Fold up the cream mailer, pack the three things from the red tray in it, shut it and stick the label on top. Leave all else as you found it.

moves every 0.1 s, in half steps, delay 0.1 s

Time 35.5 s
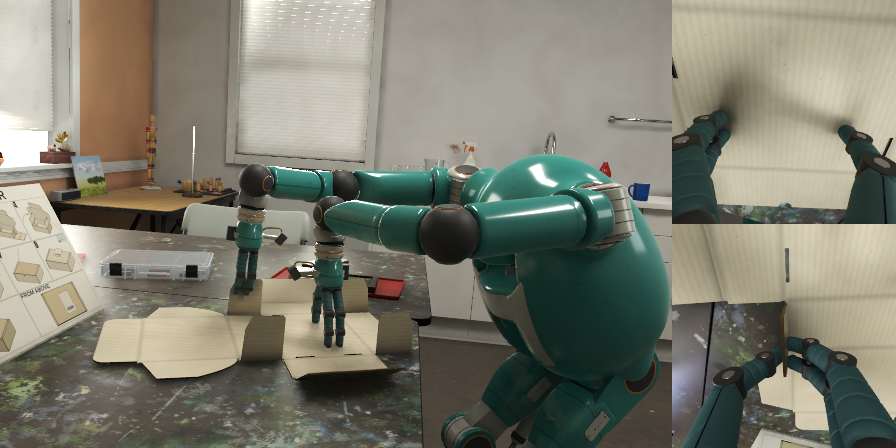C508 R455578549491600500529503404000t500494645i512509647m488509646e503526608 L499591526500600499470501596121t500570645i512432646m488431646e546531468

R537480509494500505500 Lt500497501
R543484512494500505500
R549488514494500505500 Lm500510503
R551496513494498503500 Lt500497502
R551504513494498503500 Lt500496502
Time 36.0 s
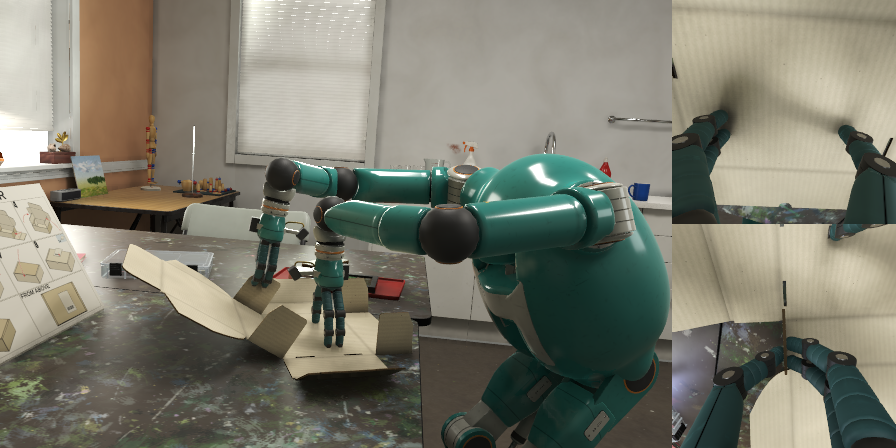C508 R465574552485599495529500404000t500494645i512509646m488508646e504526622 L499591526500600499471501596121t500570645i512431646m488431646e546530468

R551514513496500504500 Lm500511503
R549522514496500504500 Li500508503
R545528514498500504500
R539532511498500504500 Li500509503
R533532507 Lt500496501
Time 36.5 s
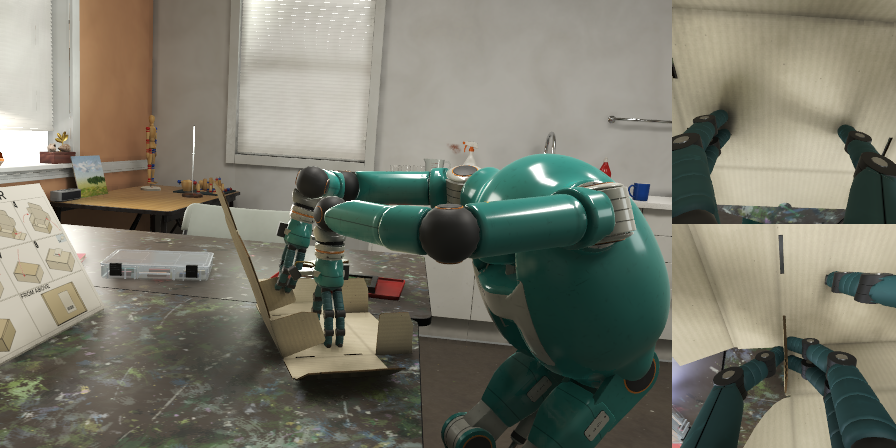C508 R477579555477597492529499404000t500494645i512509647m488508646e506529632 L499591526499600499471501596121t500570646i512431646m488431646e546530468

R525532508 Lm500511503
R514524505500498498500 Lm500512503
hold
R502508500i500487494m500490496
Lm500512504
